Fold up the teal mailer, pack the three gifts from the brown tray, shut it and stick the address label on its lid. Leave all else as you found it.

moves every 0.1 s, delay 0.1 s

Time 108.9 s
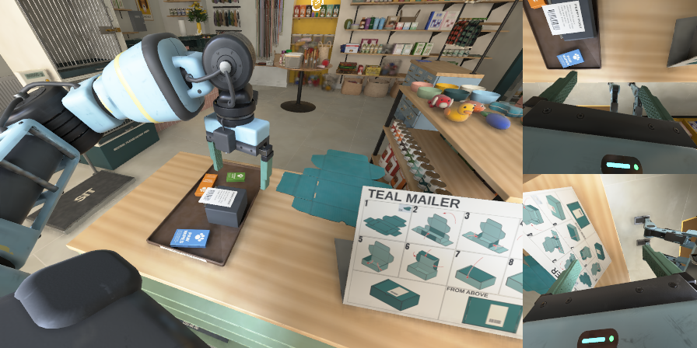C538 R602549261500600500461500408110e629521195 L490567328500600500587500450110e418534323 E530538

B522463525
B522463525
B522464524
B521465524
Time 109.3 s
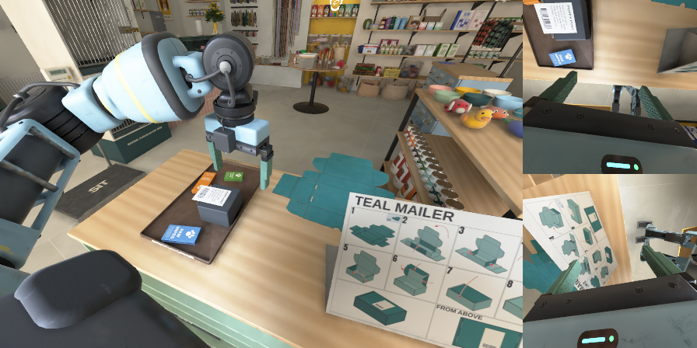C538 R602550261500600500461500408110e628521195 L490567328500600500587500450110e418534323 E530538

B520468522
B518470521
B516473519
B515475517
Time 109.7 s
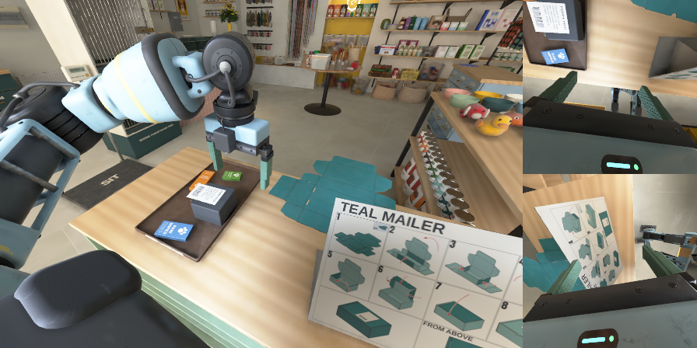C538 R602550261500600500461500408110e630521196 L490567328500600500587500450110e418534322 E530538

B513479514
B511482512
B508486509
B506490507
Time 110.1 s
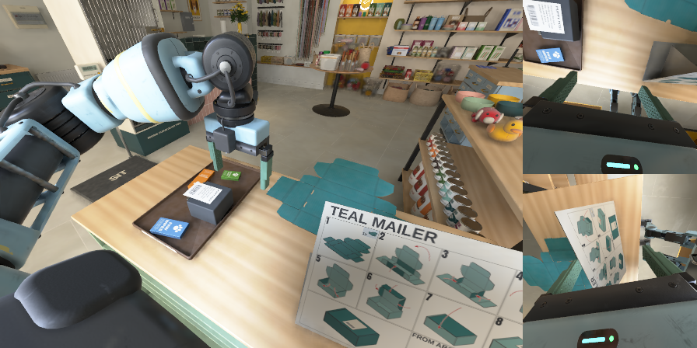C538 R602550261500600500461500408110e628521195 L490567328500600500587500450110e417534323 E530538

B503494504
hold
hold
hold
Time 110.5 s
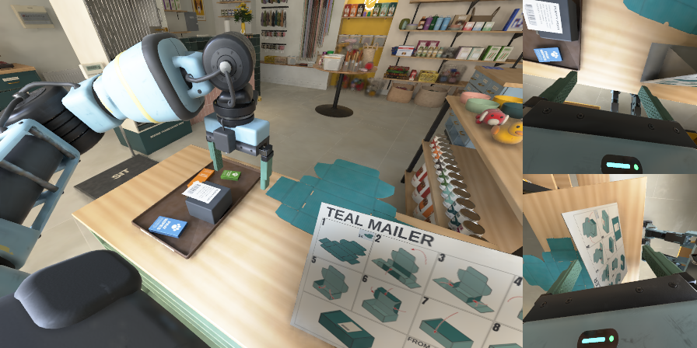C538 R602550261500600500461500408110e628521195 L490567328500600500587500450110e418534323 E530538

hold
hold
E497501
E479509
